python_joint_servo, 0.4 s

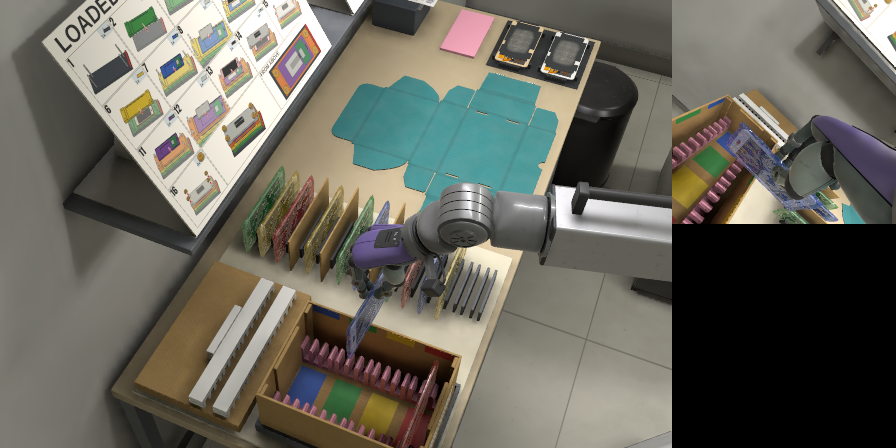R joints -32 91 165 -8 -55 12, 695 399 224, 0 -1 -100, 93 37 0, 4, tips 16 40 121, 23 60 122, 6 57 123, -8 28 65, -17 31 57. Torso joints 673. Base. Camera 292 946 1205, 42 -48 -77, -76 -65 0
arm.servo_j([-0.561, 1.592, 0.165, -0.138, -0.960, 0.217])
arm.gripper.move(0.004)
arm.move_thumb(0.016, 0.040, 0.121)
arm.move_index(0.023, 0.060, 0.122)
arm.move_middle(0.006, 0.057, 0.123)
arm.move_ring(-0.008, 0.028, 0.065)
arm.move_little(-0.017, 0.031, 0.057)
torso.move(0.673)
base.move(0.000, 0.000, 0.000)

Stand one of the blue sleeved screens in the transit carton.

arm.servo_j([-0.630, 1.584, 0.246, -0.176, -0.955, 0.287])
arm.gripper.move(0.000)
arm.move_thumb(0.015, 0.049, 0.118)
arm.move_index(0.022, 0.056, 0.121)
arm.move_middle(0.006, 0.050, 0.119)
arm.move_ring(-0.008, 0.028, 0.063)
arm.move_little(-0.016, 0.030, 0.058)
